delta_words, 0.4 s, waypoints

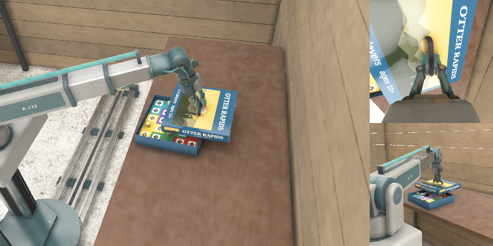R 68 928 1027, 37 92 8, 91 -35 -20, 11. Camera 1072, 0 71 70, 100 -1 0

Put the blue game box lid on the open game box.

R left 96 down 8 near 2 cw 1 close 10
